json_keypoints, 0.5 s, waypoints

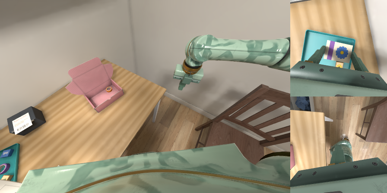R 428 -227 211, 1 0 -100, -39 -92 0, 0. L 160 813 71, -16 37 -92, 92 40 0, 81. Base. Head -6 57. Camera 136 -7 603, 55 -6 -83, -11 -99 0
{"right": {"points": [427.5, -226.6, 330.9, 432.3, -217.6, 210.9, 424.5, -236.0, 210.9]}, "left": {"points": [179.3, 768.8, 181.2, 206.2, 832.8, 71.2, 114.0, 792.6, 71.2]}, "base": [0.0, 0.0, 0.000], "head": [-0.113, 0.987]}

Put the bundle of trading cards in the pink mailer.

{"right": {"points": [427.6, -227.8, 331.4, 432.5, -218.0, 211.5, 424.6, -236.8, 211.4]}, "left": {"points": [234.4, 653.2, 220.8, 272.0, 708.4, 111.2, 182.3, 694.1, 110.9]}, "base": [0.0, 0.1, 0.000]}
